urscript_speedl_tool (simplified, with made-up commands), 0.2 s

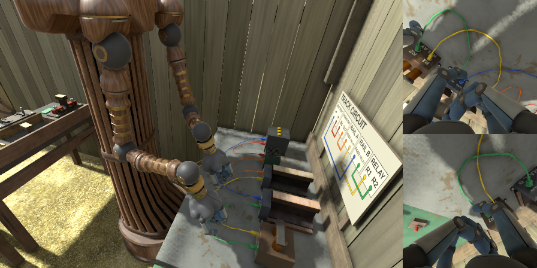R 87 743 455, 41 91 -12, 87 -42 -27, 0, tips 0 35 114, 23 0 179, 0 -8 140, -22 0 179. L 130 704 653, 40 91 -14, -86 42 30, 0, tips 0 -35 114, 22 0 179, 0 8 139, -22 0 179. Base. Camera 860, 2 55 83, 100 -4 0

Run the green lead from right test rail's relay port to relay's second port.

halt
